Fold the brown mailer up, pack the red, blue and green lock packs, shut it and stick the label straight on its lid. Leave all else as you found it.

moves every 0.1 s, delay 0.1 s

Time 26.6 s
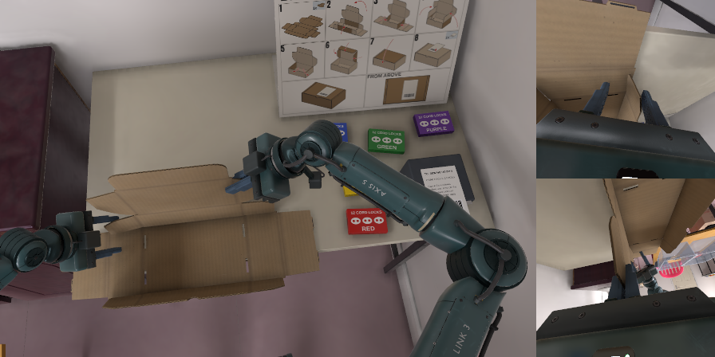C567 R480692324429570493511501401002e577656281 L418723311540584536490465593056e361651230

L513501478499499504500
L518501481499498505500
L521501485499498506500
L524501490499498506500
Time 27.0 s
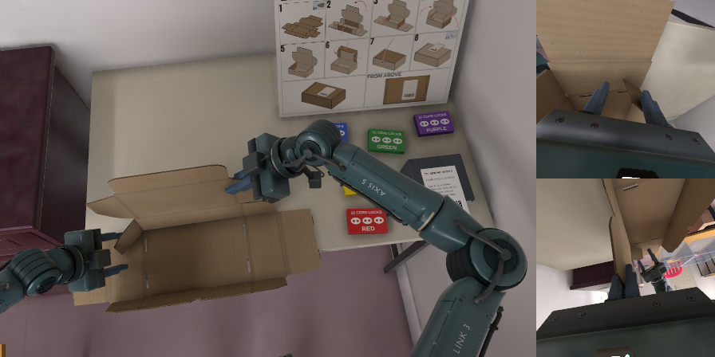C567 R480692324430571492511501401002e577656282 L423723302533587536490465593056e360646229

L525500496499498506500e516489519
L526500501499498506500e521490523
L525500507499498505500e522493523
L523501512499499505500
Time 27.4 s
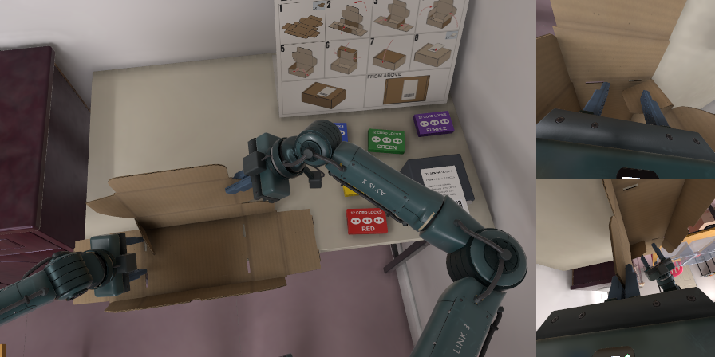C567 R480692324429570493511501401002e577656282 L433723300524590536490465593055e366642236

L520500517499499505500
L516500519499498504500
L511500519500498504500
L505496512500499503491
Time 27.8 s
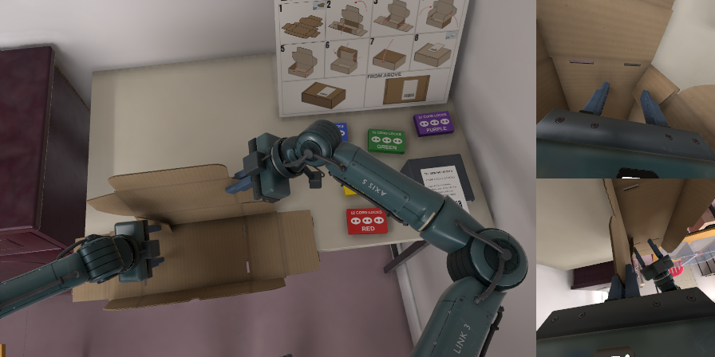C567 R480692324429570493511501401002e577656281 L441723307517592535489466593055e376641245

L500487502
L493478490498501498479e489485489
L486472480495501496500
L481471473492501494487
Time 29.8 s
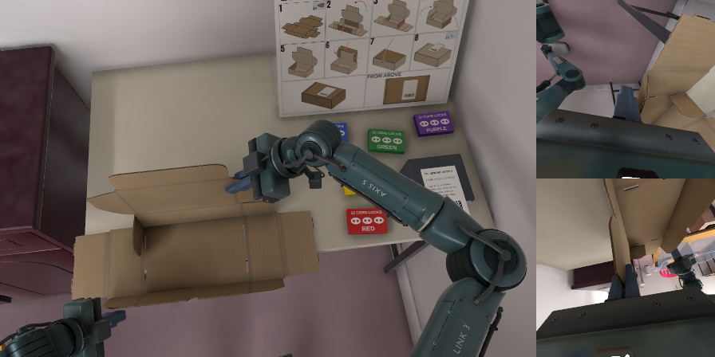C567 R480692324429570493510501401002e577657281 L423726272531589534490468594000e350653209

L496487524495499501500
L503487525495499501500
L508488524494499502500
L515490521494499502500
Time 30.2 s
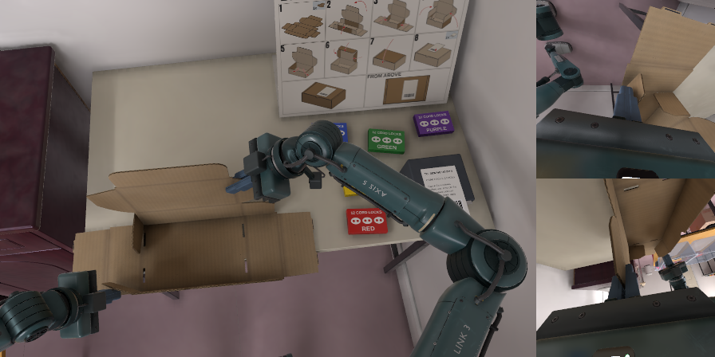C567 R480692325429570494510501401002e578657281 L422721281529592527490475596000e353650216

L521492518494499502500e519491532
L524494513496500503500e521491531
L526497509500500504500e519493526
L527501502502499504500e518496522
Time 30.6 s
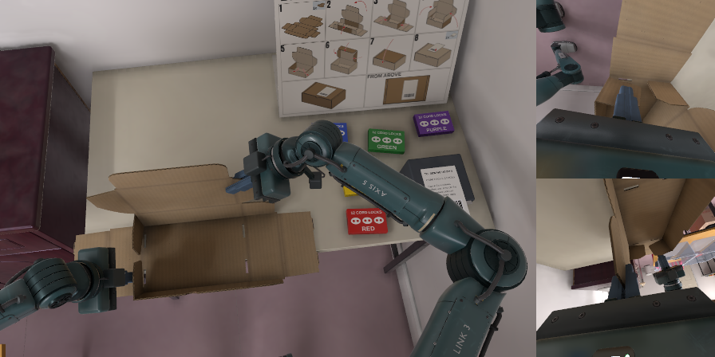C567 R480692324429570493510501401002e578657281 L431717288525595520490482598000e360646229

L527504497504499504500
L524506492504499503500
L519507489503499503500
L513506490
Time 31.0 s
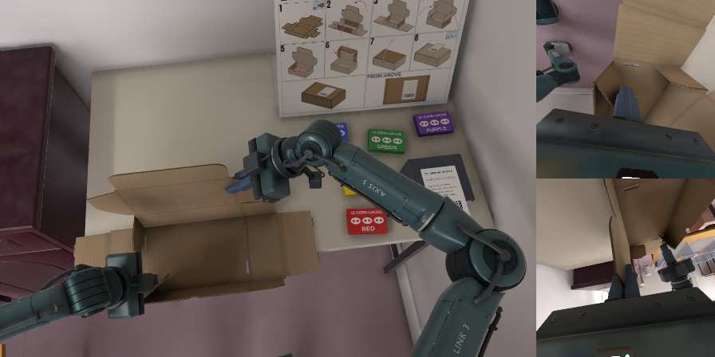C567 R480692324429570493511501401002e577657281 L441719286519595525489476597000e367645237

L506503495501500501500
L501502499
L500501500
hold
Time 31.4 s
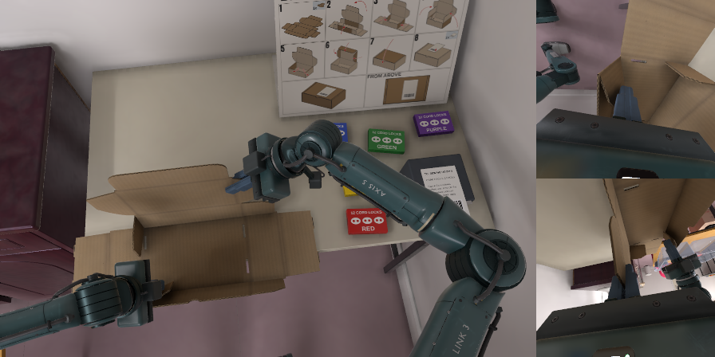C567 R480692324429570493511501401002e577657281 L444720284518595527490475596000e369645239

L497495502
L491484507499500499500
L482473509498501496500
L473465507496502490500
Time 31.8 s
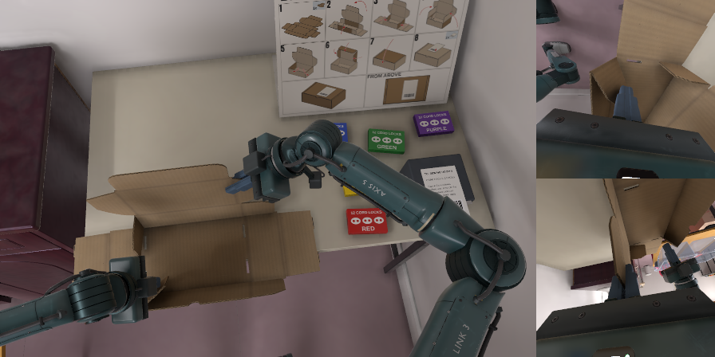C567 R480692324429570493511501401002e577657281 L441716286519595526489476596000e368644238

L462472502496503487500e468498458
L451492495499503487500e466509449
L444510490502503489500e469518445
L441518488503502490500
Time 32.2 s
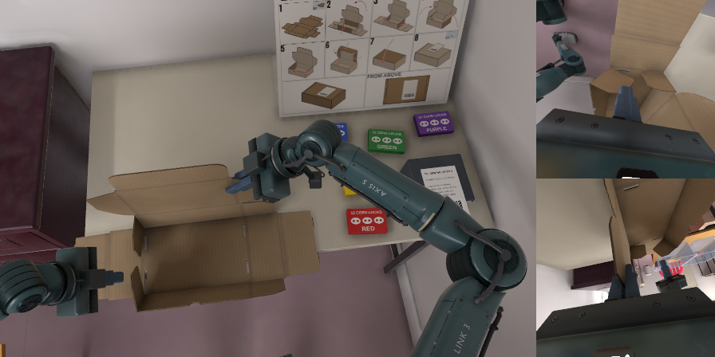C567 R480692324429570493511501401002e577657281 L424708285536591522490480597000e356644222

L442519488504502490500
L442520488504503490500
L445523489504503491500
L450528492504502491500
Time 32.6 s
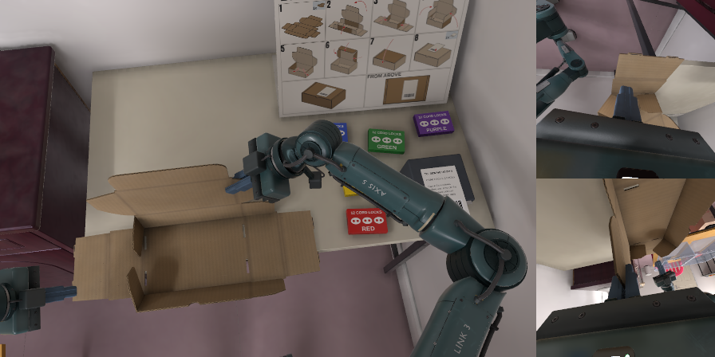C567 R480692324429570493511501401002e577656281 L399716280550583526490476597000e347652200

L468536498503502494500
L495544506e503513514
L515541510
L518531509
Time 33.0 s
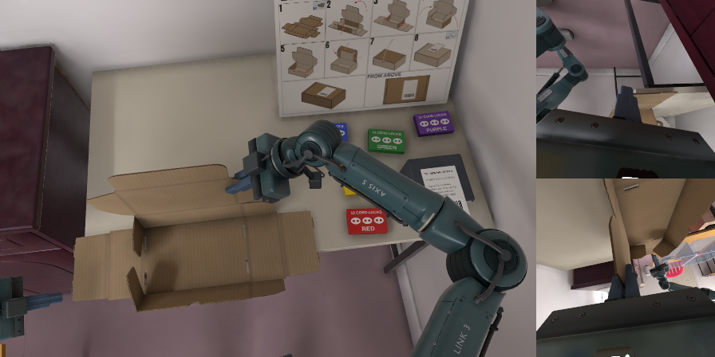C567 R480692324429570493511501401002e577656281 L390732280556578527490474596000e347659196

L512518506500500500500
L506508503
hold
hold
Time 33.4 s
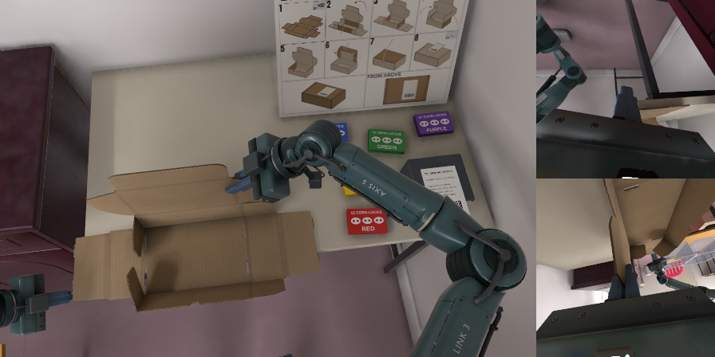C567 R480692324429570493511501401002e577657281 L395738283556578527490474596000e349662202

L505500498500499500500
L510498495
L508488496500499500500
L503477500
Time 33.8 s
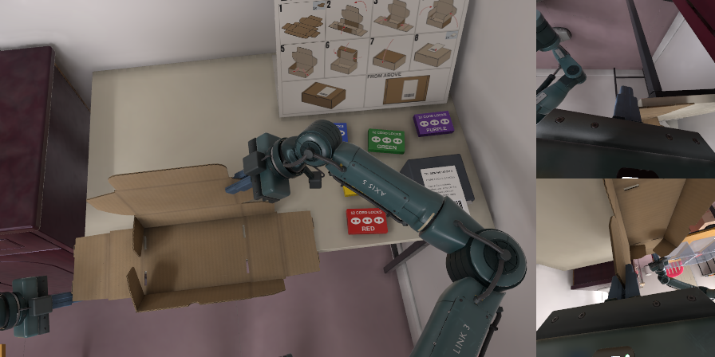C567 R480692324429570493511501401002e577657281 L397737281556578528489474596000e348662201

L504471503
L506470503
L509471504
L512472505500500501510
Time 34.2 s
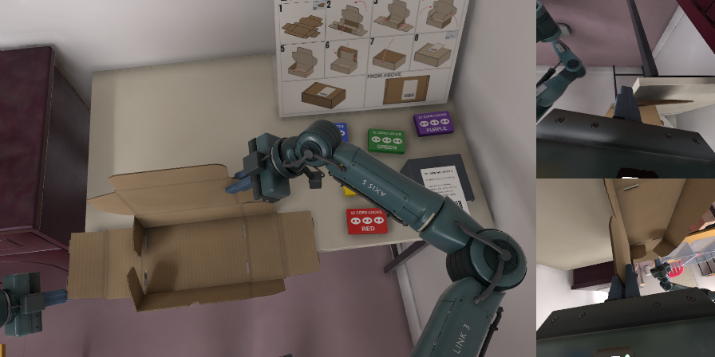C567 R480692324429570493510501401002e577657281 L399726282556578528488474596000e347658199

L515474504501501501509e500488504
L519476503501501501518
L523480500500497499500
L526485498499492498523
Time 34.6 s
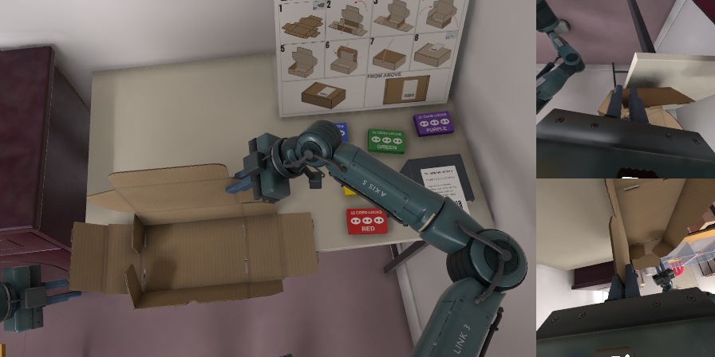C567 R480692325429570493510501401002e577657281 L405715283555579529489473596017e347653200

L526491497502491498500
L526497498507493498523
L522500498510494499500
L519501497511495500523
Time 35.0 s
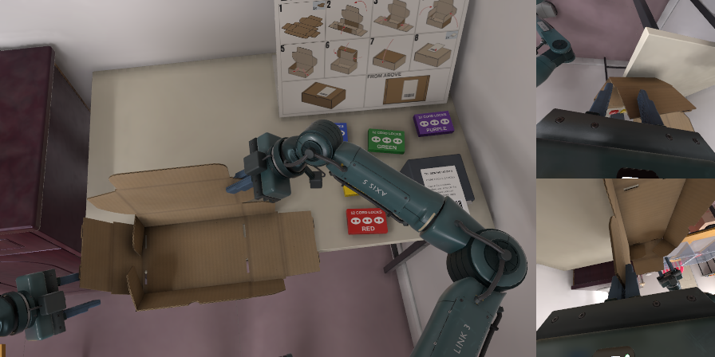C567 R480692325429570493511501401002e578657281 L415712282553575540477468592049e347652199

L518501497509498500500
L517504497507501500523
L516505498506502500500
L515506499505501499522
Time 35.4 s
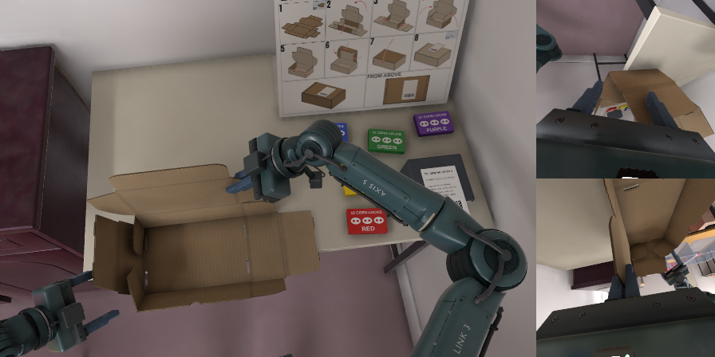C567 R480692324429570493511501401002e577657281 L422713280551570550475457587081e347653198

L517506500506498499500
L520505502507494498515
L520501506504491499500e505527509
L518496510501490501500e509538511
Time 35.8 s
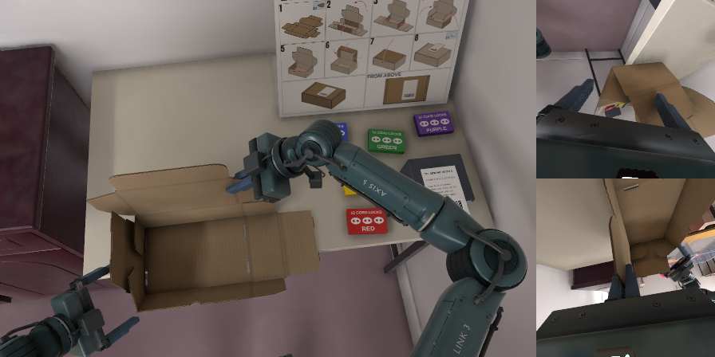C567 R480692324429570493511501401002e577657281 L430715280550564558470450581106e348658200

L515493513500491503492e512544511
L510490516503496505500e512534512
L507487519506503507494e509519513
L507489516508511507500e506510509
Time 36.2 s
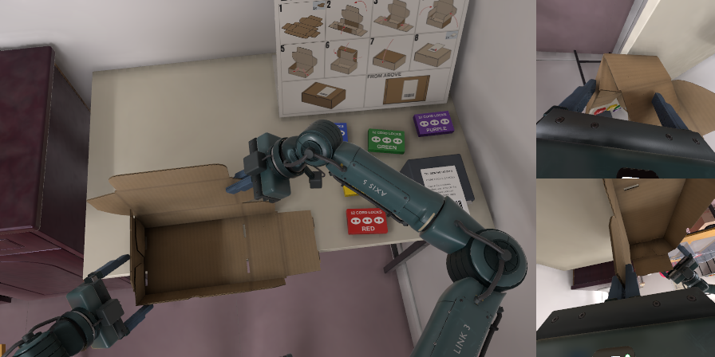C567 R480692324429570493511501401002e577656281 L435711286541565564465446577097e352673205

L507494511506516506497e503502507
L508499507501518505500
L509501506496518505497
L509503505492517505500
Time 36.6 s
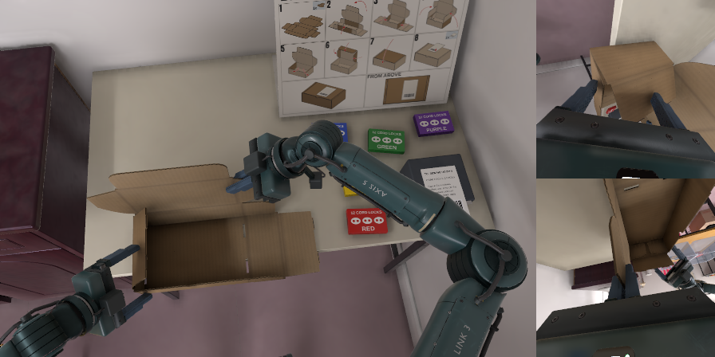C567 R480692325429570494510501401002e578657281 L437709290548566557486441580092e353675209

L508504503490515505497
L507505502488512507500
L506506502486509510500
L504507503485506511500
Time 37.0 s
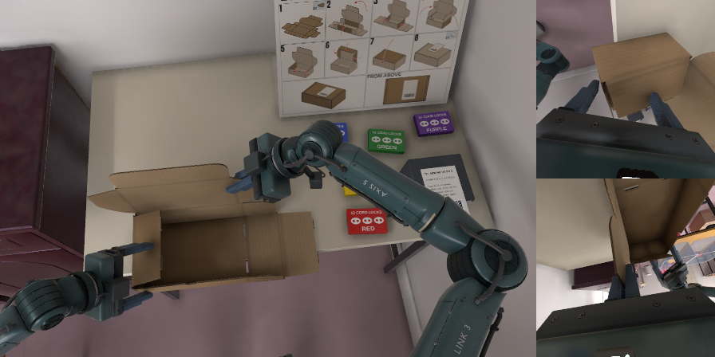C567 R480692325429570494510501401002e578657281 L441711290550578537507454588089e356670218

L502508503485504512500
L501508502484503512500
L501508502484501511497
L500508502485499510500e520489526
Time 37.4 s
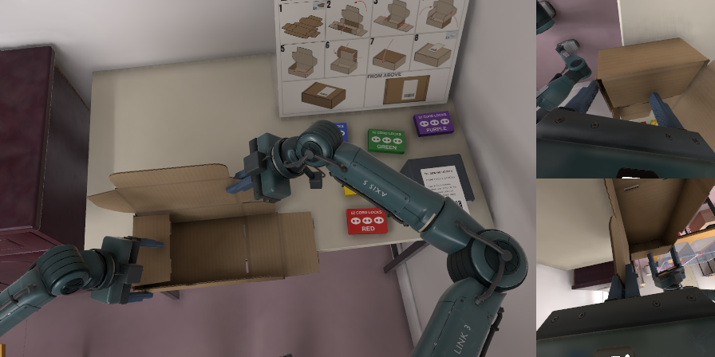C567 R480692325429570494510501401002e578657281 L442714291538591515518477596089e364667231

L499507502488499509500
L499504502493500505500
hold
hold
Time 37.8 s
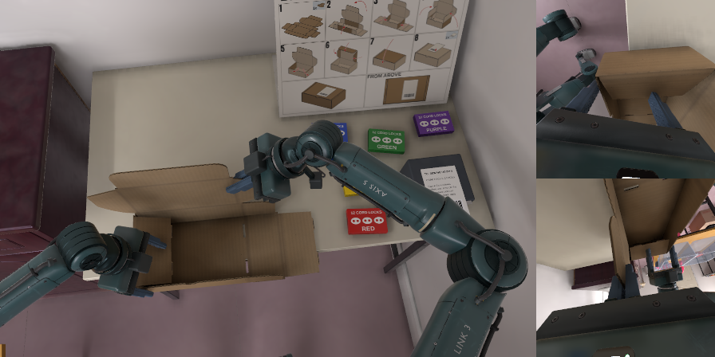C567 R480692325429570493510501401002e578657281 L442715291528596502519492598086e370664240

hold
hold
L496502499500504505513
L492503497501510510522
L489503497502515512500
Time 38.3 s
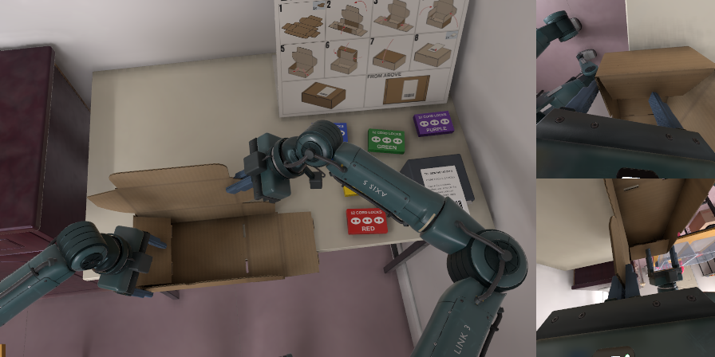C567 R480692324429570493510501401002e578657281 L442716291526596501521493597092e371663240

L488503499503519512504
L488503503503522512500
L488504506504523511485
L492504510505521508500
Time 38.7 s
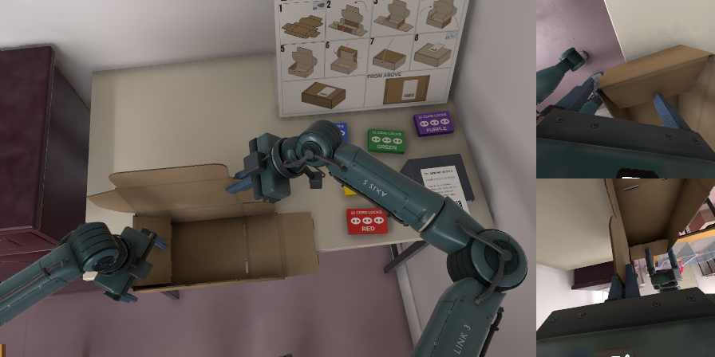C567 R480692324429570493510501401002e578657281 L437716290510600501547494588105e373660243

L495504512506519507480
L497504513507519506500e504494504
L497503514507520506488
L498503513508521505500
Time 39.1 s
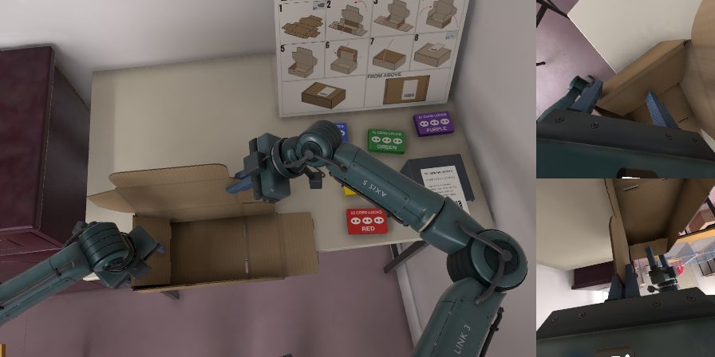C567 R480692324429570493510501401002e578657281 L435717295500600509571493570076e375658245

L499503512509523503493
L499502511510524502500
L499502510509524502494
L499502510509524502500
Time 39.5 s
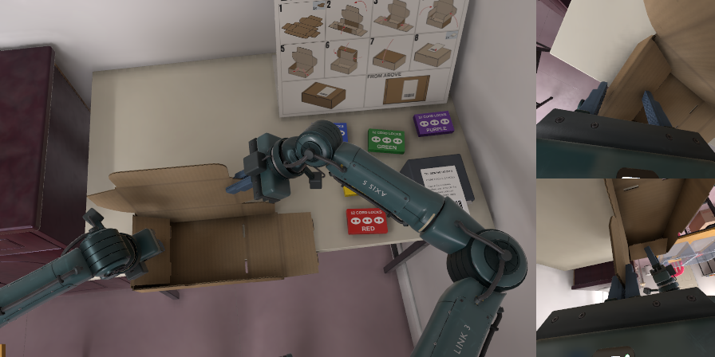C567 R480692324429571493510501401002e578657281 L435718300500597522590490542063e374658244

L499503509510522503492e493498494
L499506506512516502500
L500509504514509501487
L499514504514503503500
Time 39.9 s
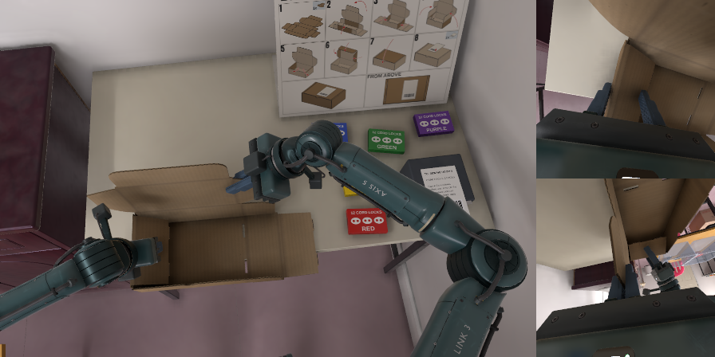C567 R480692324429571493510501400002e577657281 L435718303506593536599490512049e370657241

L499516508513500505486
L499517512510497507500
L499516514506496507490
L498510510503497504490
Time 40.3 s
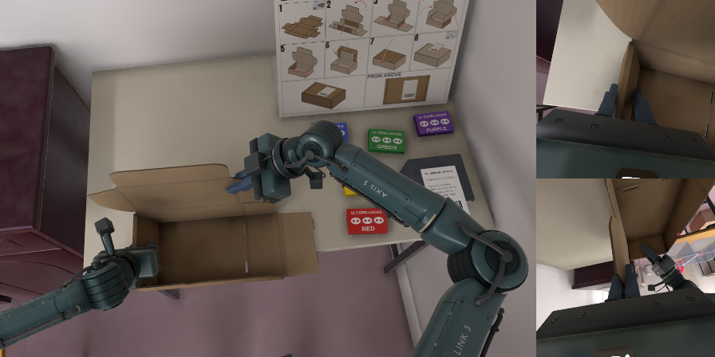C567 R481692325429570494510501400002e578657281 L433723305498585552600496509029e370661240

L496508505501498501490
R497505498498499499500 L494507503500498501490
L493506503500498502490
L493506503500498502490
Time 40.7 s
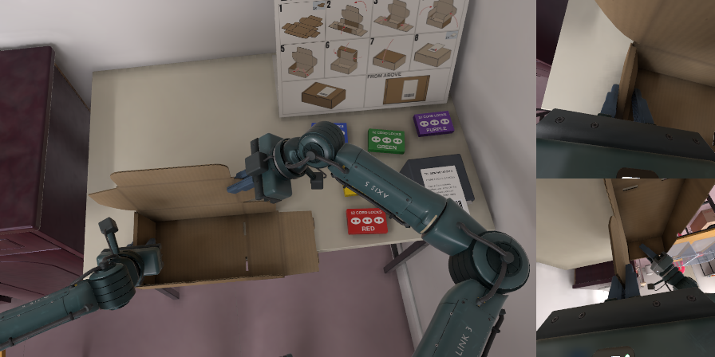C567 R481692325429570495509502400002e578657281 L432724307496584554599498510024e371662241

L494506503500498502490
L495506502499497503490
L496506502499497503490
L496506502499498503490
